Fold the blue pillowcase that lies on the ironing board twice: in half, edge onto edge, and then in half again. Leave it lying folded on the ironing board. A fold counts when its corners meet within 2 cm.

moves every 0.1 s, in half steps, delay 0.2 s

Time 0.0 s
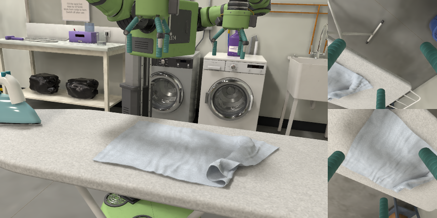C518 R492523422500600500564500577102e427470448 L557528476500600500564500577102e593481535

hold
R500504497500494500500
R498510493500486500500
R496522486498476499500
R492532481500466497500
R490538477498458496500
R490542474498454496500
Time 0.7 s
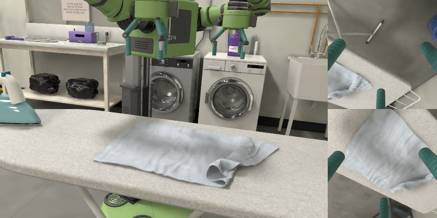C518 R491525420501600500555500584102e426474447 L557528476500600500564500577102e593481535

R490544474497454497500
R490546474497454497500
R488550473497454497500
R490556471497454497500
R488562470497454497500
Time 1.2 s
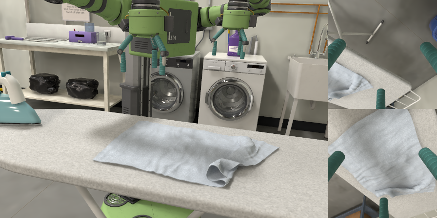C518 R489535415503600499524500597102e424483446 L557528476500600500564500577102e593481535

R487570469497454497500
R488582467497456497500
R486598466494458498500
R488600470496466499500
R489592476496476499500
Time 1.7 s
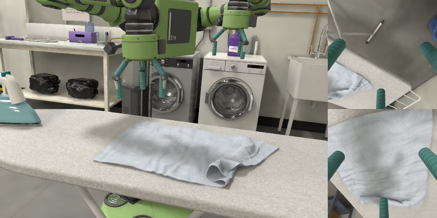C518 R487550408506600499492502600102e424486445 L557528476500600500564500577102e593481535

R494564485498488499500
R496536492
hold
hold
hold
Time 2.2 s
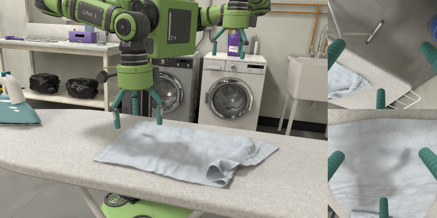C518 R485563405507600498481503598102e424490444 L557528476500600500564500577102e593481535

hold
R500522500
R500546497
R500560497
R500556497
R500544497
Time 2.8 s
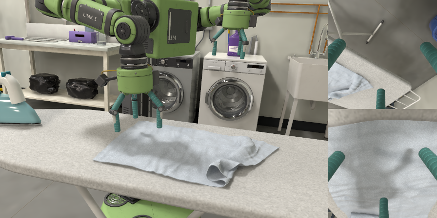C518 R485568405507600498482503598102e425493443 L557528476500600500564500577102e593481535

R500532500
R500522500
R499514502
R495508503
R488508506500500500497
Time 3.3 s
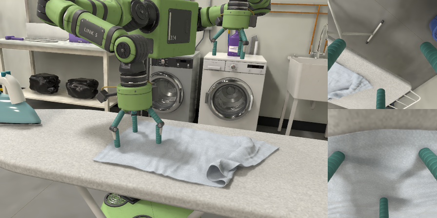C518 R485575404507600498482503598102e426496442 L557528476500600500564500577102e593481535

R474508510
R459508513500498500500
R442510518
R430510523503498500500
R422508527503498500500
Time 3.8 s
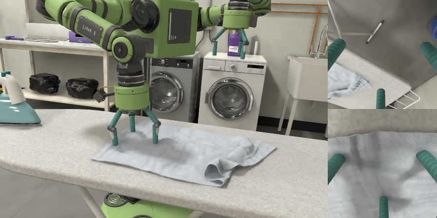C518 R481575406507600497481504598099e424489444 L557528476500600500564500577102e593481535

R416508528503498500500
R415508529
R412506530500498500500
R418506529500498500500
R422506527
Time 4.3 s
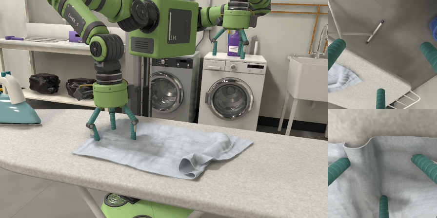C518 R466576411507600497480504598096e422475451 L557528476500600500564500577102e593481535

R433504523503498500500
R444504519503498500500
R458504515
R471504510
R482504506
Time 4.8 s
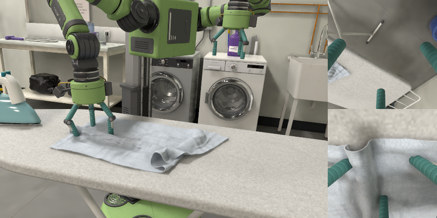C518 R452576415507600498478504597095e419469456 L557528476500600500564500577102e593481535

hold
hold
R496504502500500500500
hold
hold
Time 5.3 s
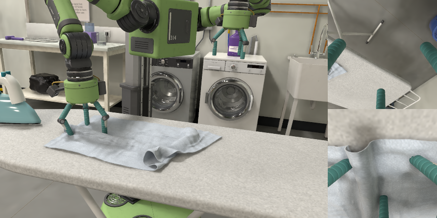C518 R450576416507600498478503597095e419469457 L557528476500600500564500577102e593481535

hold
R497498500508500491500
R496492499512498482500
R495490491512498482500
R494494482
